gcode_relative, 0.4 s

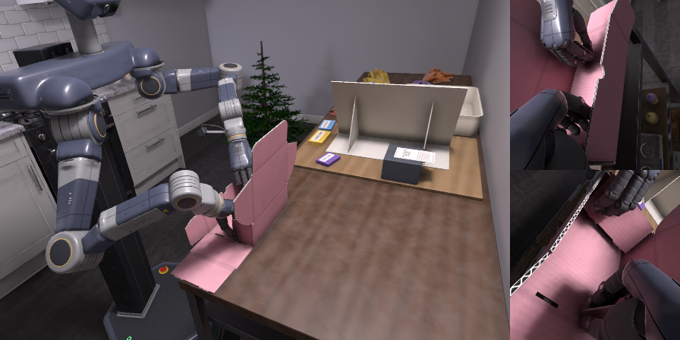R 455 -238 19, 19 -7 -98, 43 90 2, 0, tips 16 38 124, 21 50 125, 4 51 123, -13 50 121, -27 51 109. L 436 -36 49, 9 6 -99, -27 96 4, 56, tips 15 -11 124, 21 -82 125, 4 -83 125, -12 -84 121, -28 -85 109. Base. Camera 640 -878 587, -16 86 -49, 99 14 -8

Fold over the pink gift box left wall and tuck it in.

T2 G91 G1 X3.1 Y-10.9 Z0.5 A-0.1 B-0.4 C10.6 S56.7
